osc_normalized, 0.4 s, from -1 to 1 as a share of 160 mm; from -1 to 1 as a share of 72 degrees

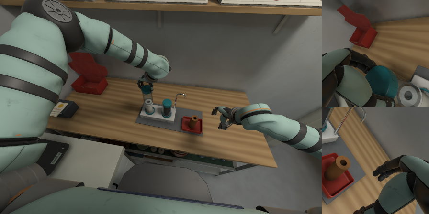R 385 -234 214, 0 -1 -100, 99 14 0, 67, tips 12 -1 104, 18 78 106, 4 79 105. L 525 134 254, 0 0 -100, -47 -88 0, 49, tips 13 -8 104, 19 -69 105, 3 -70 105. Base. Head 6 50. Camera 89 7 667, 61 7 -79, 10 -99 -1

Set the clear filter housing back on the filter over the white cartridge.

[0.000, 0.000, 0.000, 0.000, 0.000, 0.000, -0.64, 0.000, 0.000, 0.000, 0.000, 0.000, 0.000, 0.000, 0.000, 0.000, 0.001, 0.005, -0.116, 0.002, 0.000, 0.130, 0.14, 0.007, 0.000, -0.003, 0.000, 0.000, 0.000, 0.000, 0.000, 0.000, 0.000, 0.000, 0.000, 0.000, 0.000]
